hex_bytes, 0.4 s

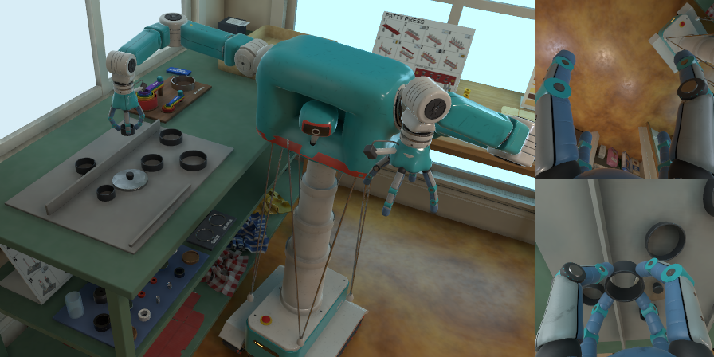R -387 848 1424, 0 100 -1, 28 0 -96, 39, tips 0 -26 123, 26 0 123, 0 26 123, -27 0 123. L 319 620 841, 0 100 -1, -83 0 55, 126, tips 0 73 123, 73 0 123, 0 -73 123, -73 0 123. Base. Camera 987, 4 58 81, 100 -7 0

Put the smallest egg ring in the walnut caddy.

6AA3937F7800800800CE7800800800800800800800800800800800800800800800800800800000800800800800800800800800800800800800800800800
